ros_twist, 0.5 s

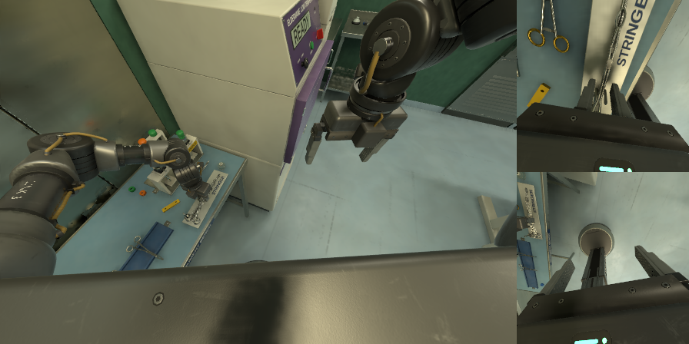R 340 -184 1337, 0 0 -100, 0 -100 0, 110. L 464 224 921, 0 0 -100, -40 -92 0, 28. Camera 121 -4 1623, 55 -3 -83, -6 -100 0

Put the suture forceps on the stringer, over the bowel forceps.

right_twist: {linear: {x: 0.000, y: 0.000, z: 0.000}, angular: {x: 0.00, y: 0.00, z: 0.00}}
right_gripper: {position: 0.110}
left_twist: {linear: {x: 0.046, y: 0.009, z: 0.109}, angular: {x: 0.01, y: 0.00, z: 0.00}}
left_gripper: {position: 0.018}
